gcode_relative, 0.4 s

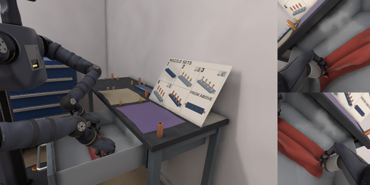R 450 -262 669, 0 0 -100, 93 38 0, 0, tips 16 37 125, 24 48 125, 8 49 126, -10 43 56, -22 41 51. L 375 -53 668, 0 0 -100, -93 -37 -1, 0, tips 13 -39 125, 24 -48 125, 7 -53 127, -10 -43 56, -22 -42 51. Base. Camera 496 -831 1147, 15 94 -30, 99 -14 3

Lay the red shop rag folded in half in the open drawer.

T1 G91 G1 X-4.1 Y-1.6 Z-0.3 A0.0 B0.0 C0.0 S37.8
T1 M100 (thumb) -2.7 -43.7 8.7
T1 M100 (index) 4.2 37.6 5.4
T1 M100 (middle) 2.5 36.5 4.7
T1 M100 (ring) 0.3 -2.4 7.7
T1 M100 (little) -0.3 -0.3 4.9
T2 G91 G1 X-3.9 Y-1.8 Z-0.3 A0.0 B0.0 C0.0 S36.6
T2 M100 (thumb) -2.4 45.6 8.4
T2 M100 (index) 3.5 -33.2 4.8
T2 M100 (middle) 0.6 -32.4 5.0
T2 M100 (ring) 0.2 3.3 8.7
T2 M100 (little) 0.6 2.1 5.7
